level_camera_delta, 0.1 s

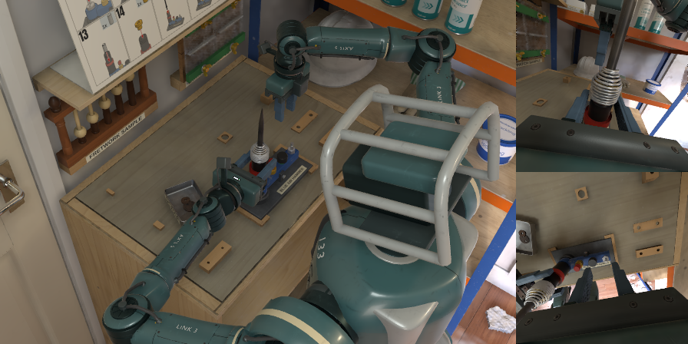R 103 1027 1070, 1 100 -1, 60 0 80, 36. L 49 1071 954, 54 8 84, 84 -1 -54, 46. Base. Camera 2101, 3 76 65, 100 -4 0

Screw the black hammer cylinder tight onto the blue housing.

R500500500 L498501501500460500500 B500500500
